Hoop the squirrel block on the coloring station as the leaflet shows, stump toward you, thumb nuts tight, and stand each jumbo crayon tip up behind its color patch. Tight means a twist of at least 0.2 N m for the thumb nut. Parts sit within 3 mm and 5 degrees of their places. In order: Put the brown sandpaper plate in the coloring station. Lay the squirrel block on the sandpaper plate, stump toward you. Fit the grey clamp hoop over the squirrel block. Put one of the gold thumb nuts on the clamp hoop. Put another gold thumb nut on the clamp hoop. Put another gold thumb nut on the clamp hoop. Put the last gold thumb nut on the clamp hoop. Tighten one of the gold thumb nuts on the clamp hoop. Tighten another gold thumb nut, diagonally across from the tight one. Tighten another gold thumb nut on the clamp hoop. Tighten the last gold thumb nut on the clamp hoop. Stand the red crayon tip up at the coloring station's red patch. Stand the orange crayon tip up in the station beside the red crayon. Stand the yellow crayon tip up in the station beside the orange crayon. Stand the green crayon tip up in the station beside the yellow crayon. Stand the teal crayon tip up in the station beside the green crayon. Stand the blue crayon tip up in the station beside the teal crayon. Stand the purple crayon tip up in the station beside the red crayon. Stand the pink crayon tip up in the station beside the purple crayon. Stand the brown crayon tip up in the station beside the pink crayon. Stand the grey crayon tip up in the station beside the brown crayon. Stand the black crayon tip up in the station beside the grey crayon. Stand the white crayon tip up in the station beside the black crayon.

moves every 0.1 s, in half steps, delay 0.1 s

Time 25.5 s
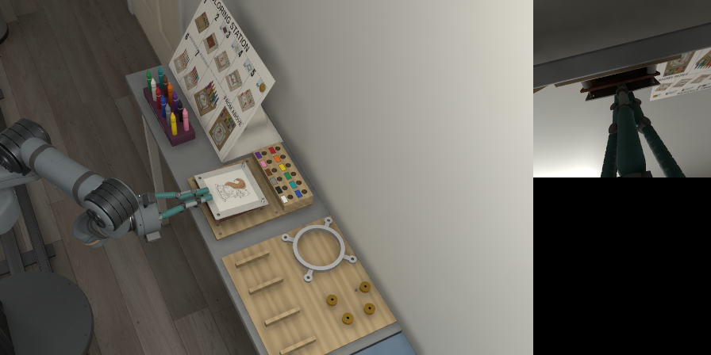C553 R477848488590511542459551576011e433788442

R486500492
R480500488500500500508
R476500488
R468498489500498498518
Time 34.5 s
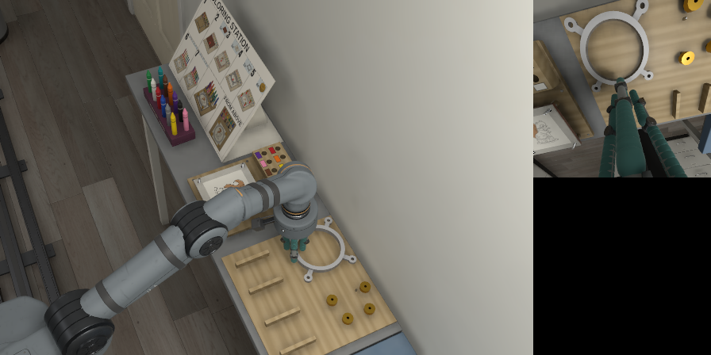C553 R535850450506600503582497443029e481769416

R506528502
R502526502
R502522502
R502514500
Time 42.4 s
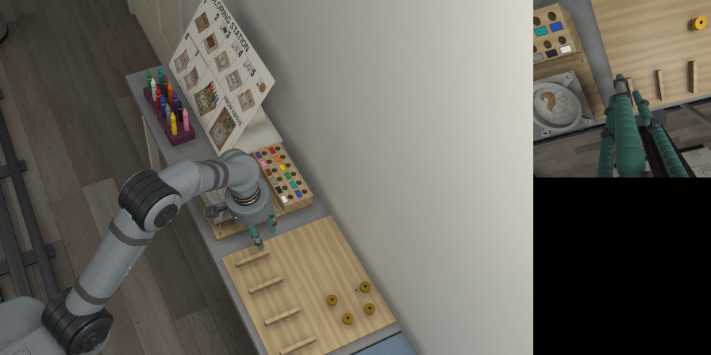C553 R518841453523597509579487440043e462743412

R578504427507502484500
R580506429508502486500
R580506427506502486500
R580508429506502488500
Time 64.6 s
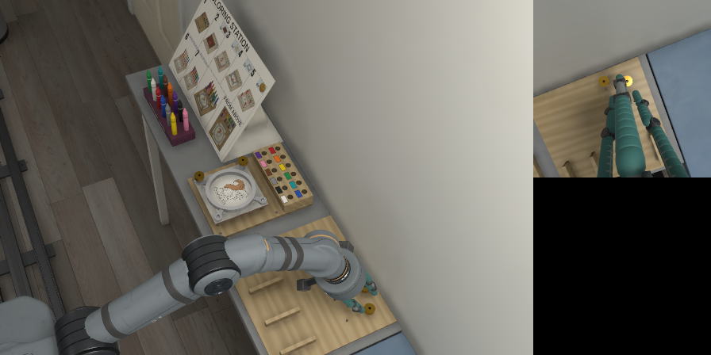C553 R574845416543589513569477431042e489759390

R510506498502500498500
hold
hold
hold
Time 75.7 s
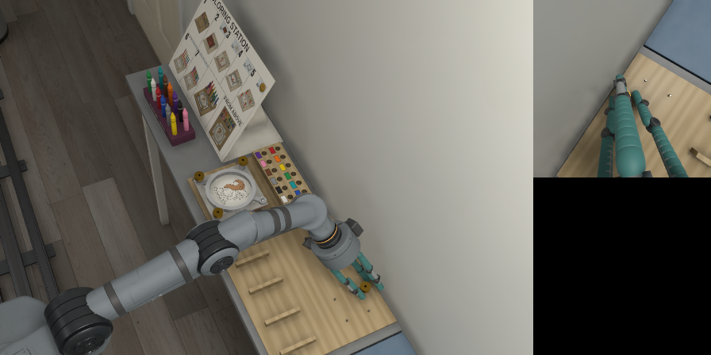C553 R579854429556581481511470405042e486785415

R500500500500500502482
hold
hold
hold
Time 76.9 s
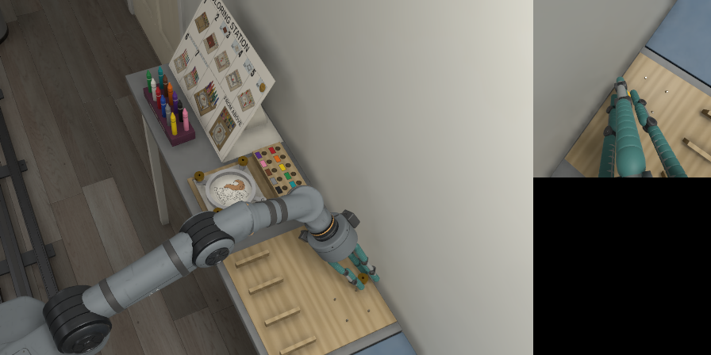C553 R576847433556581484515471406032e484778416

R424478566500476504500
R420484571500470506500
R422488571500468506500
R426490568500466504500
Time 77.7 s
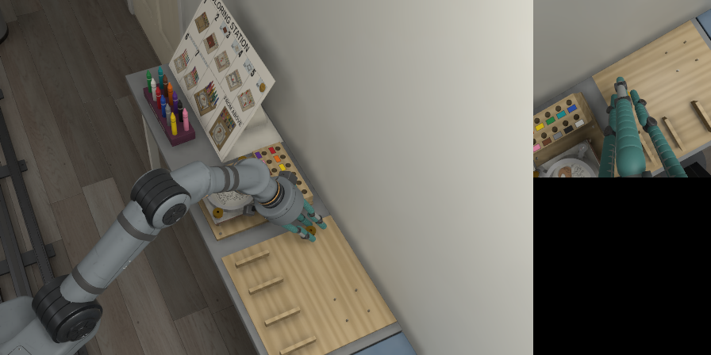C553 R544840463555583511557472423032e464753422

R424488570502466500500
R424488570502468498500
R424492570502472498500
R428498566500476498500
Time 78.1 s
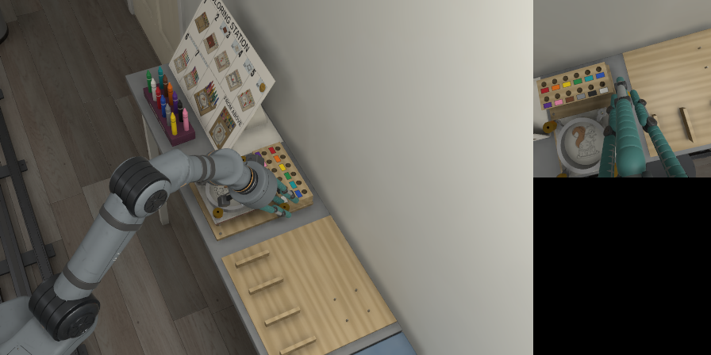C553 R528838478552582525574472439032e455747424

R442506552500482498500
R461512535502490498500
R479512519
R492506508500498500500
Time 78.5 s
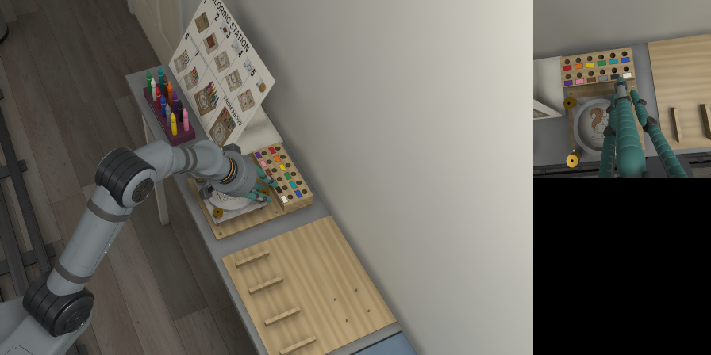C553 R516839489550581531580471448032e447746430

hold
hold
hold
hold
hold
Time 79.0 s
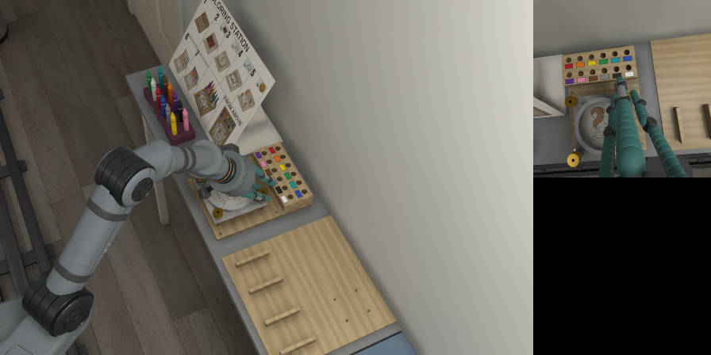C553 R516839489550581531580471448032e447746430

hold
R500504498
R500508498
R502510500
R500508500
R500508500
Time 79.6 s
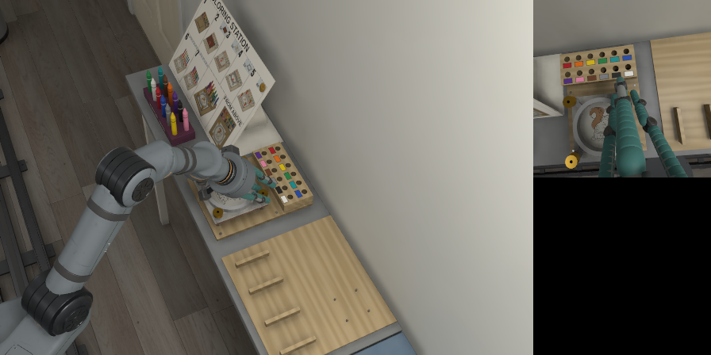C553 R516841489550581531580471448032e447747430

R500508498
R500508500
R500508500
R500504500498500500500
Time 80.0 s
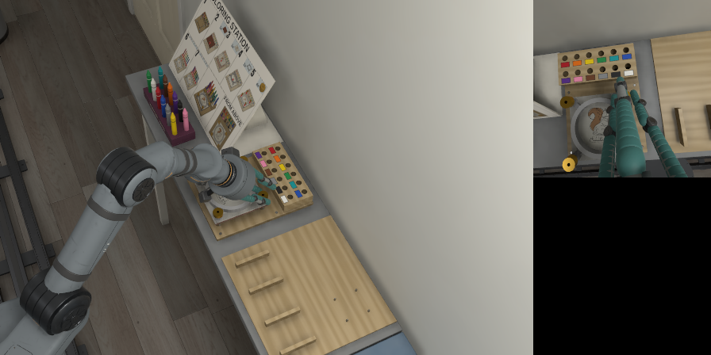C553 R516843489550581532580471448032e448748431

hold
hold
R500502500500500500510
hold
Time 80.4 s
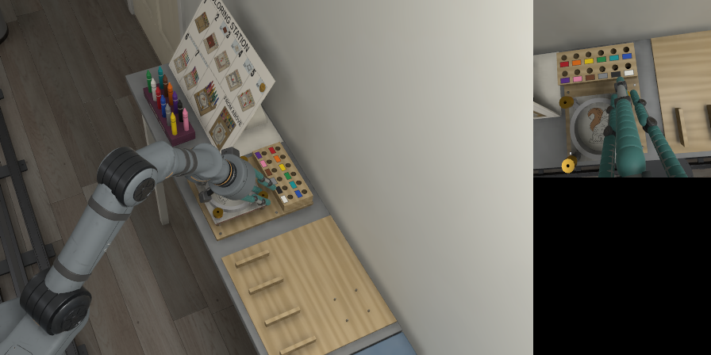C553 R516843489550581531580470448032e448748431

hold
hold
R500496498
R496482496
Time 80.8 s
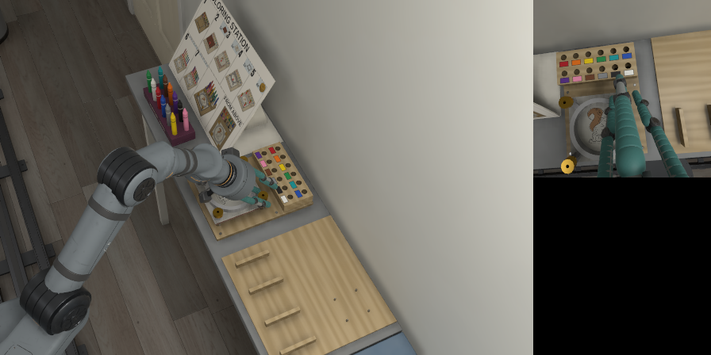C553 R516843489550581531580471448042e448748431

R492462494
R492436496
R496416496
R498404498
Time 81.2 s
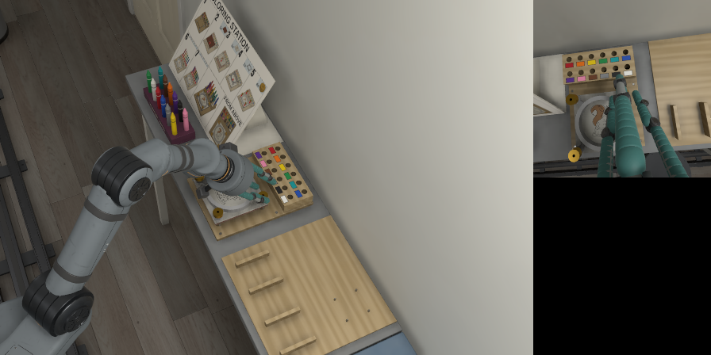C553 R515835488550581531580470448042e446743428

R498406500
R498426502
R500450502
R502476502
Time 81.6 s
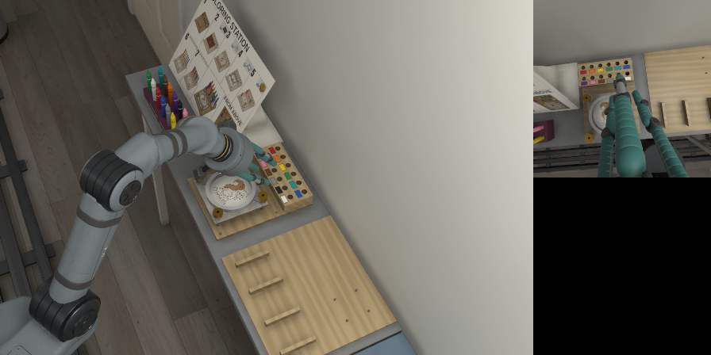C553 R515815488550581531580470448042e443737421

hold
hold
hold
R500500498 B500501500
B500506500
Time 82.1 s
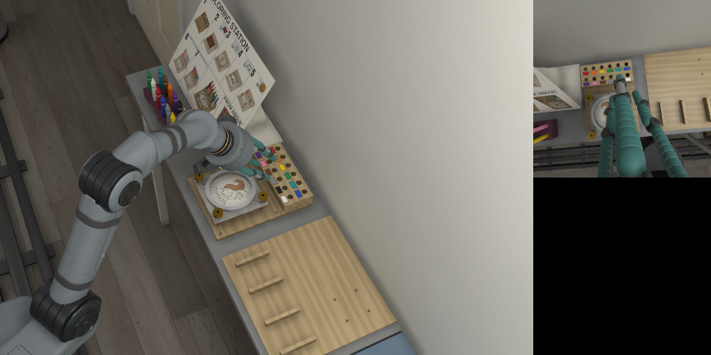C553 R515813488550581531580470448042e443737421

B499515500
B499527500
B500537499
B499546499
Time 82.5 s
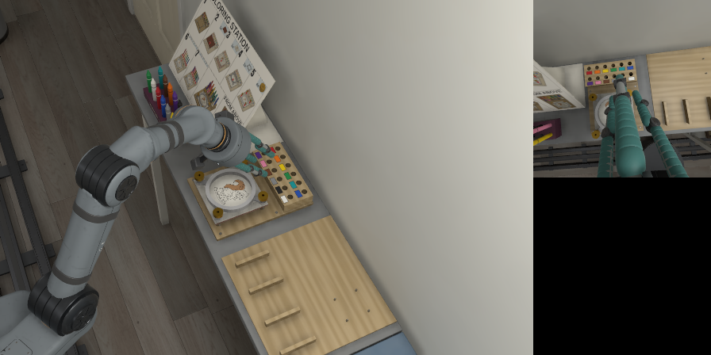C553 R512813493550581531580471448042e440737426

B499554499
B499560499
B498564499
B499566500
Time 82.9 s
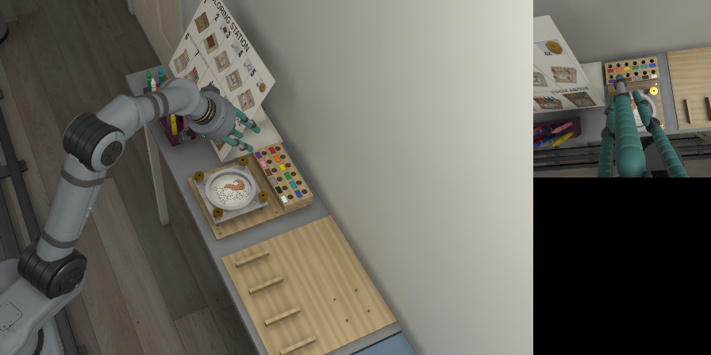C553 R501813516550581531580470448042e428737452

B499567500
B498564499
B499560499
B499555499
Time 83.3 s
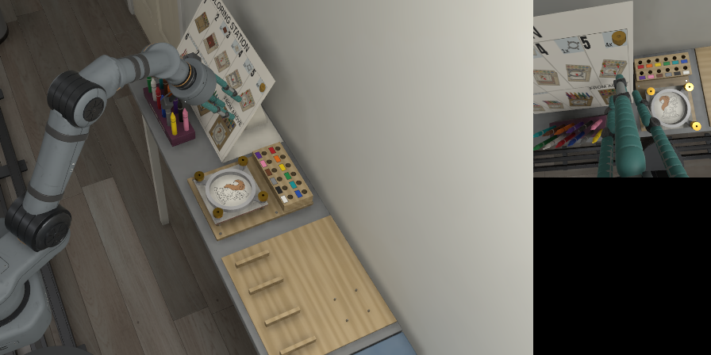C553 R490813539550581531580470448042e418737472

B499549499
B499541500
B499531500
B500520500
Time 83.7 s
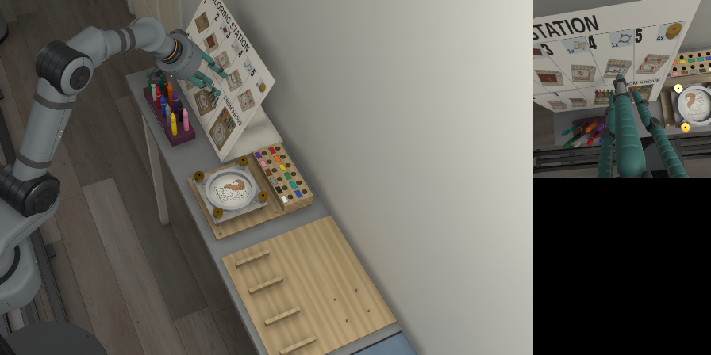C553 R480813561550581530580470448042e408737494

B500509500
hold
hold
hold
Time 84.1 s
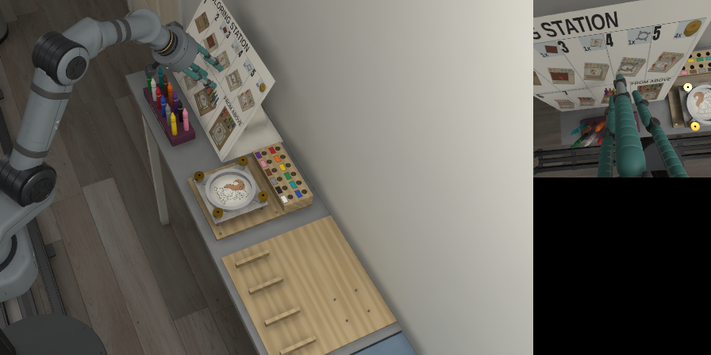C553 R479813564550581530580470448042e407737497

hold
hold
hold
hold
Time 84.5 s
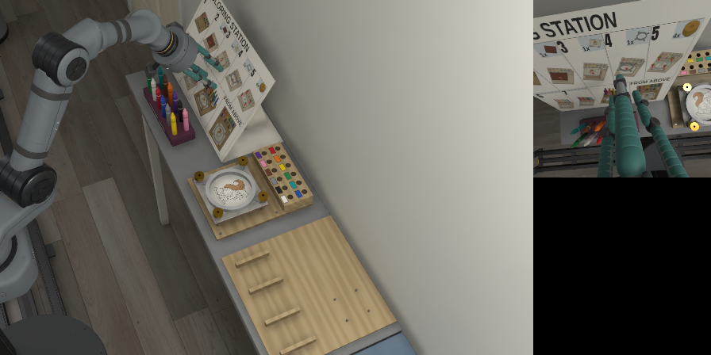C553 R479813563550581531580470448042e407737496

R509504482492490500494
R520510459484478501500
R533516435474466501500
R541520418468458501500
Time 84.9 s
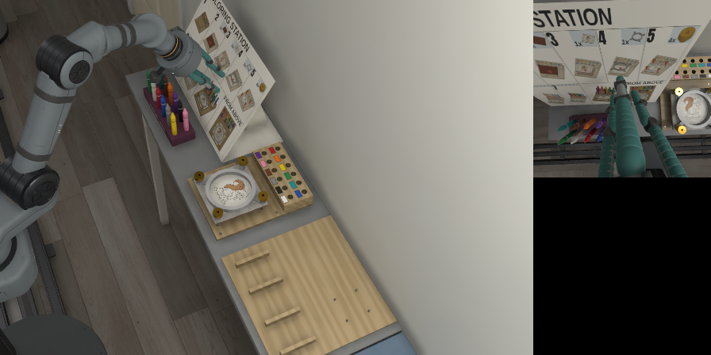C553 R483815555546584528586465464036e412737492

R543522412466452503500
R543524410468450505500
R543526412470450505500
R543528412472450505500
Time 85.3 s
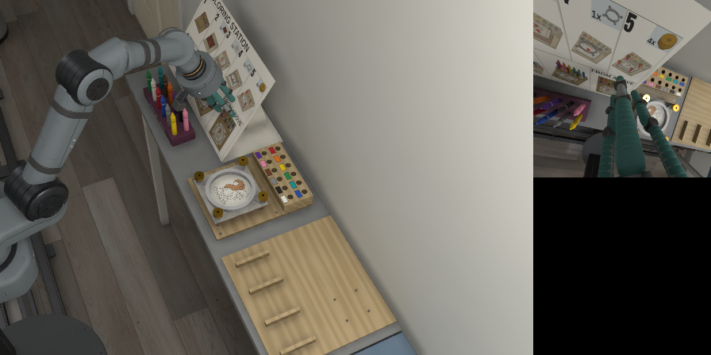C553 R492820536535591521593464505036e424739483

R543530412472448507500
R543532414474448507500
R543534414476448507500
R541534412476448509500
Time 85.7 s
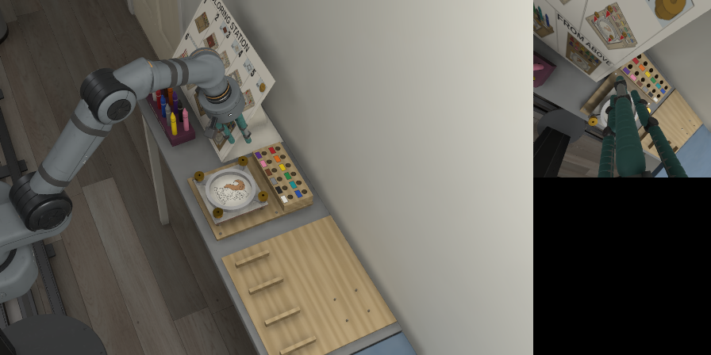C553 R500826519524596515586472542036e433743477

R541534414478448511500
R543536414480448511500
R543538416484448511500
R539538420486450511500
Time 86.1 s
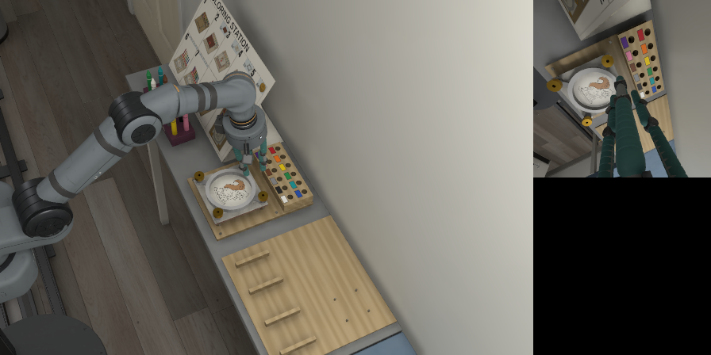C553 R510835499510599507561488578036e449756469

R532532435488460508500
R520522455492472506500
R509510478496484504500
R504504494
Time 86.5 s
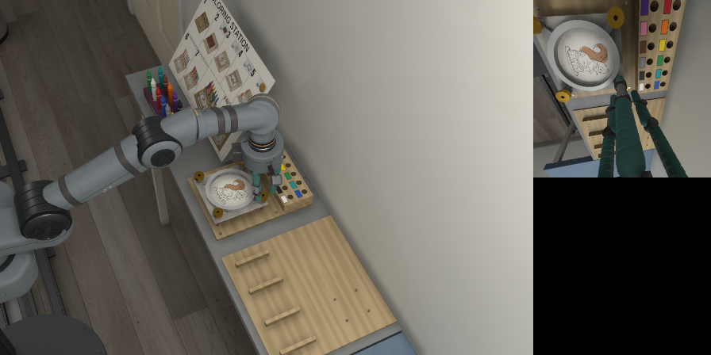C553 R515840488504600503543496590036e456765466

hold
R500500502
hold
hold
hold
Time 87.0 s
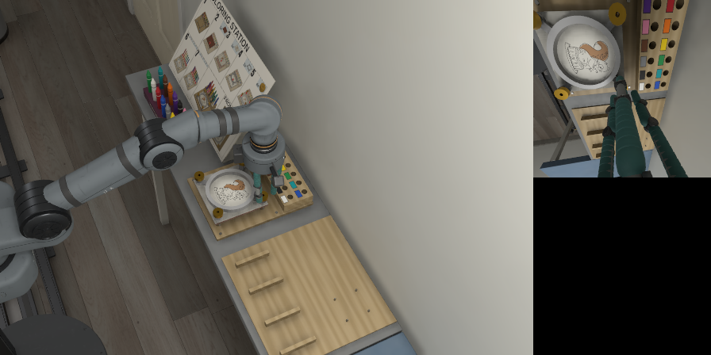C553 R515840488504600502542496591036e457767466

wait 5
R502508500498500498500
R504516500
R502520500
R502518498500500500464
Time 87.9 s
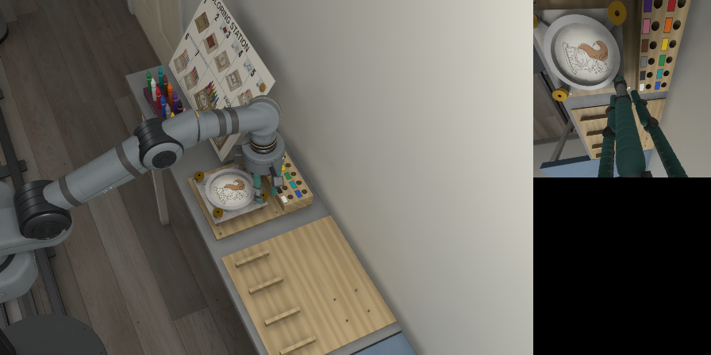C553 R515841488504600501542497591036e457767467

R500510498
hold
hold
hold
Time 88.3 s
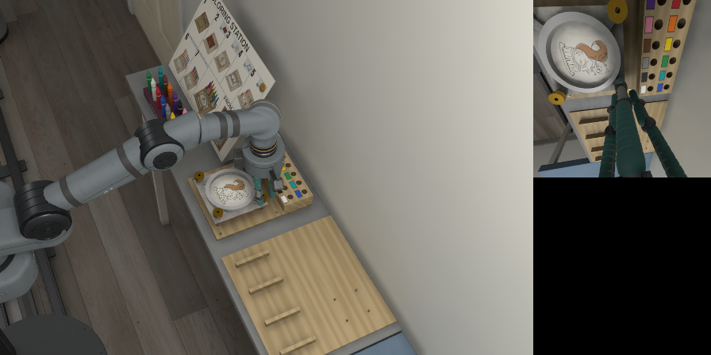C553 R515844488504600501542497591027e457767466

hold
R504498500500508500500
R504500500502548500500
R504500500504592500500
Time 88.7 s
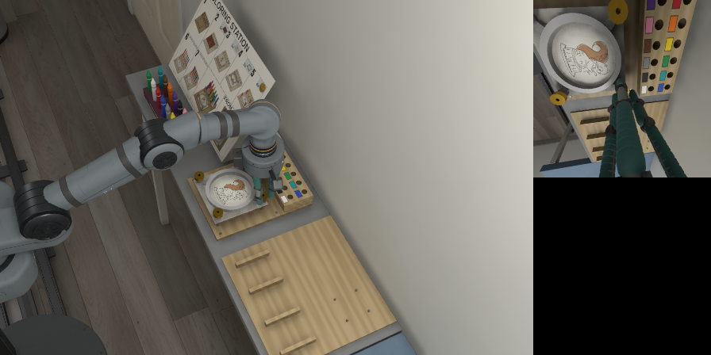C553 R515844488503600501548497588025e457768467

R504498500506614500500
R504498500506618500500
R504498500506620500500
R504500500506620500500
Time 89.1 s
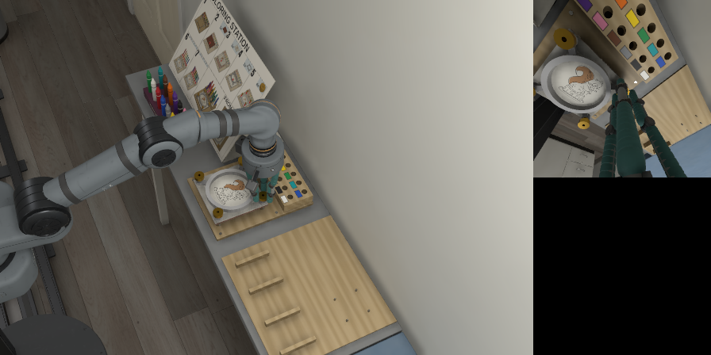C553 R515844488504600501594496534025e456767468

R504500500506618500500
R504500500506618500500
R504498500506618500500
R504498500506618500500
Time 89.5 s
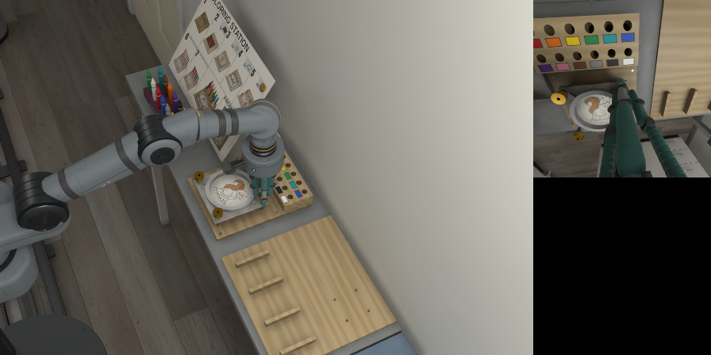C553 R515844488504600501578497438025e456768470

R504498502506618500500e496514512
R500500500498458500500
hold
hold
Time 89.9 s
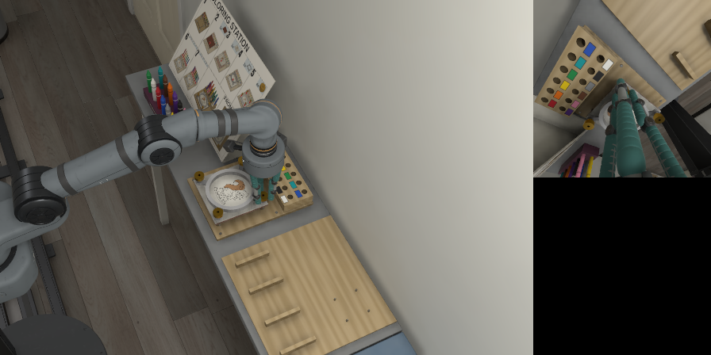C553 R515844488504600501560498420024e456769470

hold
hold
R500500500498456498510
R500500500496414498508
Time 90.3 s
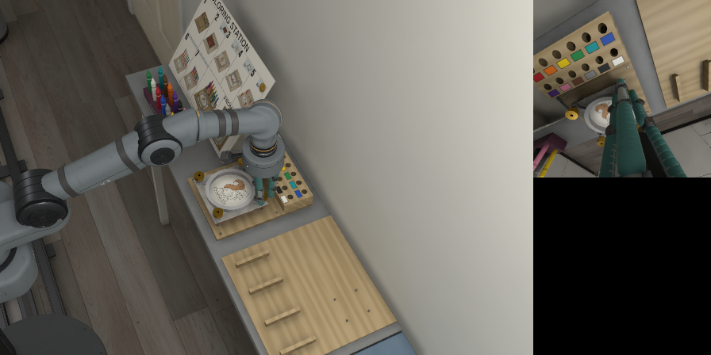C553 R515844488503600501568498427024e456769470

R500500500496398500500
R500500500496396500500
R500502500496396500500
R498500500496396500500
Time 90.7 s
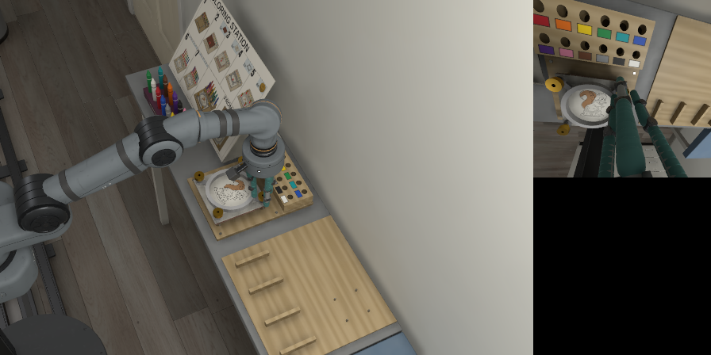C553 R515844488504600501599496489033e456768468

R500500500496394498500
R500500500496396498500
R500500500496396500500
R500500500496412500467
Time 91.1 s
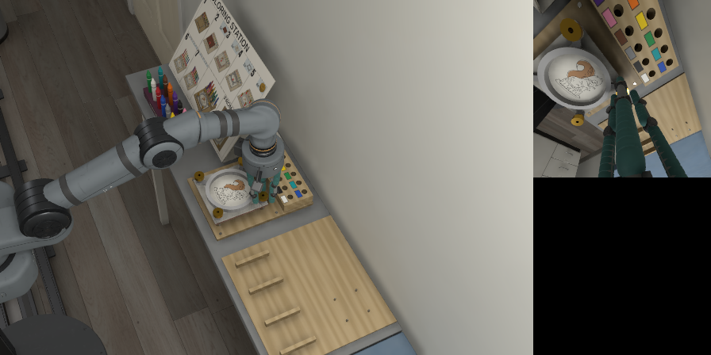C553 R515844488504600501578496563033e457767467

R500500500500490500500
R500500500504572500500
R502500498504612500500
R502500498504620502500
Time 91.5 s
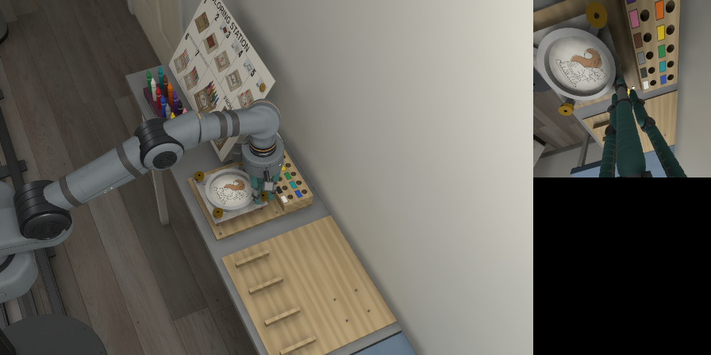C553 R515844488504600501578497563025e457767467

R502500498504620500500
R502500498504620500500
R502500498506620500500
R502500498506620500500
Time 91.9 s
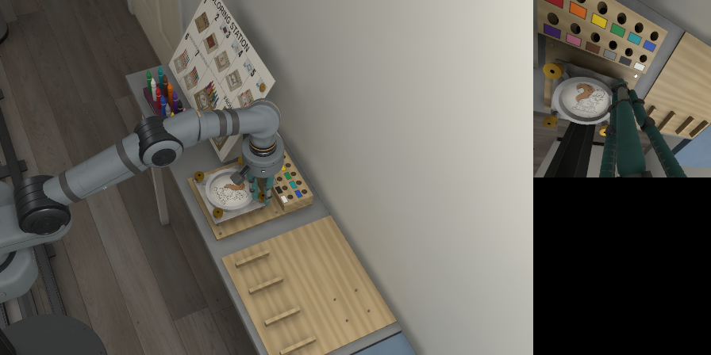C553 R515844488504600500599496489025e456768469

R502500498506620500500
R500500498504618500500
R500500498504618500500
R500500498506618500500
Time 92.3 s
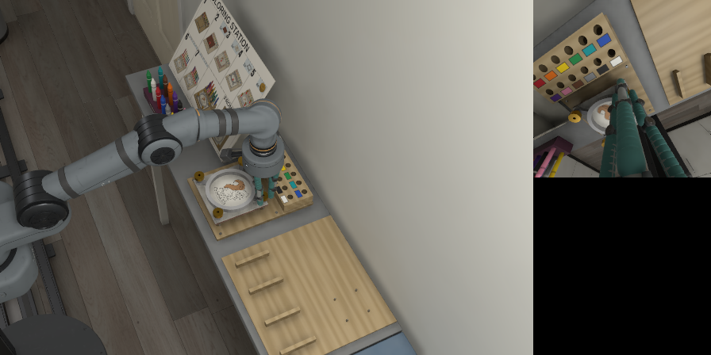C553 R515844488504600500554498416024e456768470

R500500498506620500500
R500500500506620500500e496518512
R500500500504618500500
R500500500504618500500
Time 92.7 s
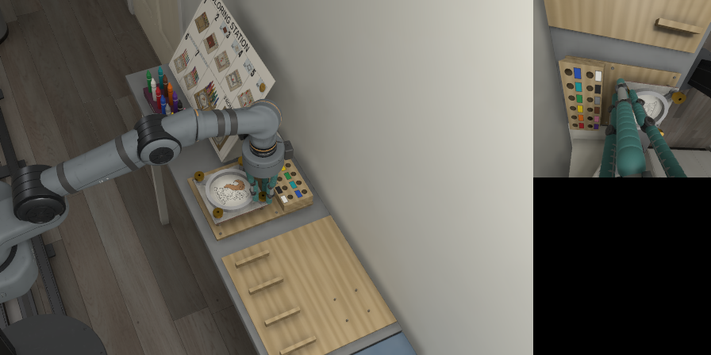C553 R515844488504600501468502405024e455771472

R500500500506620500500
R500500500506620500500
R500500500506620500500
R500500500506618500500e502530506
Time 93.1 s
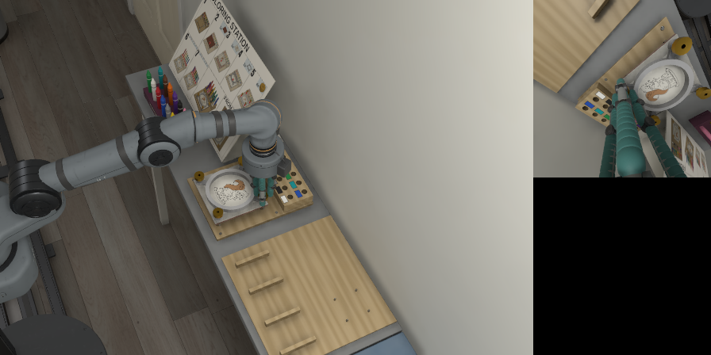C553 R515844488504600500406504466024e455775474

R500500500504618500500
R500500500504620500500
R502500500506620500500e502514500
R502500500506610500500
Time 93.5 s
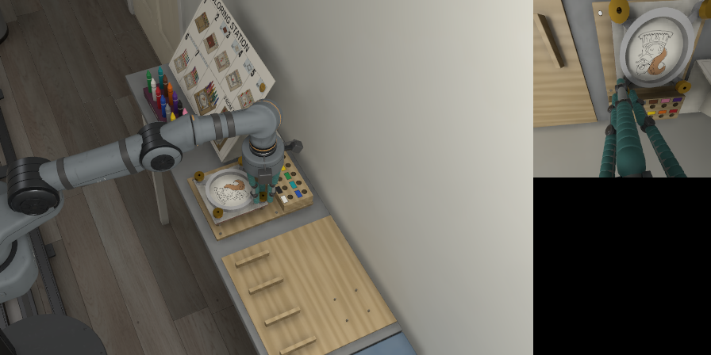C553 R515844488504600500422503562025e455781475

R502500500504568500500
R502498500502524500500
hold
hold
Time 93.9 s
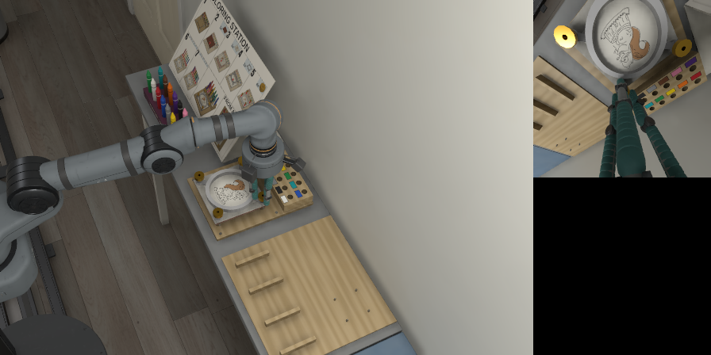C553 R515844488503600500453501588024e456782475

R502498500498452498510
R502498500498404498508
R500500500496386500500
R500500500496386500500
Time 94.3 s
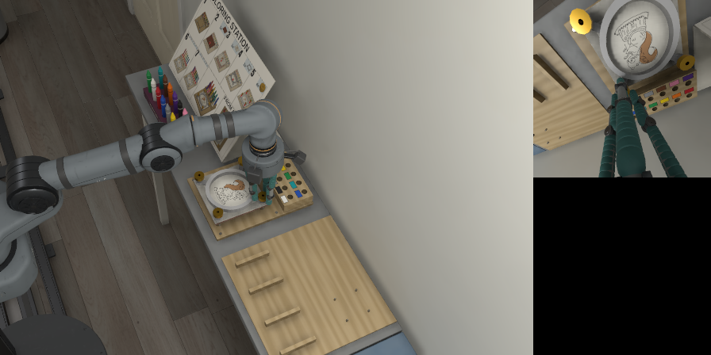C553 R515844488504600500419503559033e455778474

R500500502496386500500
R500500502496384498500
R500500502498386498500
R500498500498386500500
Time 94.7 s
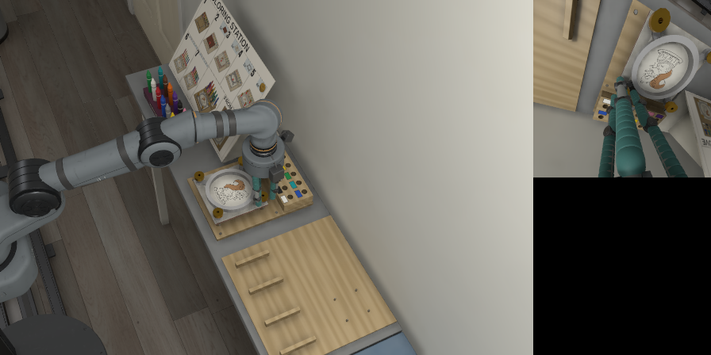C553 R515844488504600500401504487033e455774474

R500500498496386500500e504488492
R502500498496386500500
R500500502496386500500
R500500500496386498500
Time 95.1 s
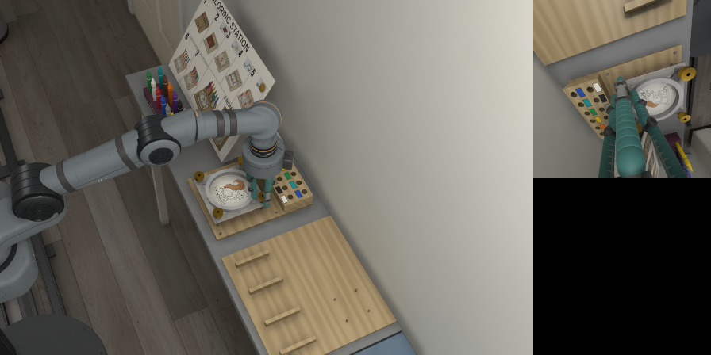C553 R515844488504600500445502416033e455771472

R500500500496386500500
R498498500496386500500
R500500500496386500500
R500500500496386500500
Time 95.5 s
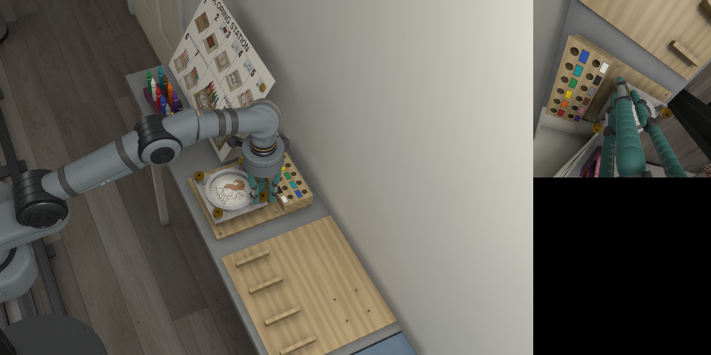C553 R515844488504600500538499407033e456767470

R500500500496386500500
R500500498496388500500
R500500498496386500500
R500500500496386500500
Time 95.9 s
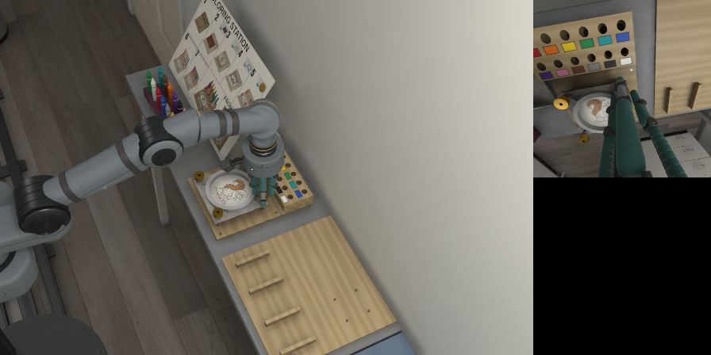C553 R515844488504600500595496468033e457767468

R500500500496386500500
R500500500496386500500
R500500500496386500500
R500500500496402500467
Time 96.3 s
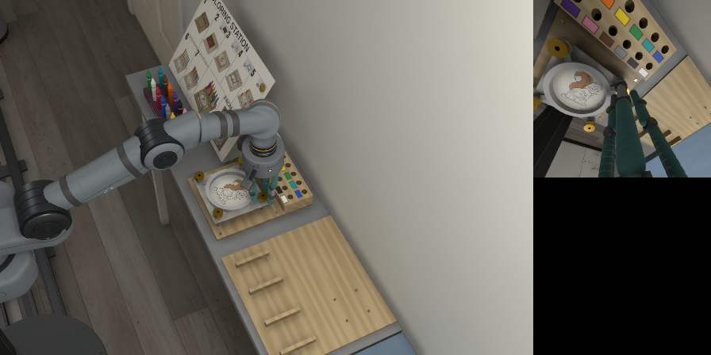C553 R515844488504600500586496551033e457768466

R500500500500484500500
R500500500504570500500
R500500500504612500500
R502500500504620502500
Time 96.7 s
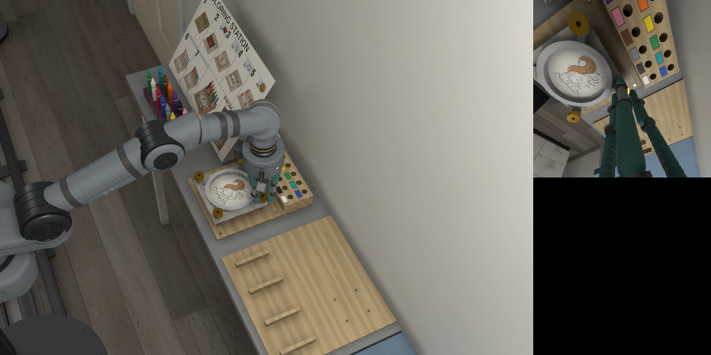C553 R515844488504600501583496555025e457768466

R502500500504618502500
R502500500504618500500
R502500500504620500500
R502500500506620500500
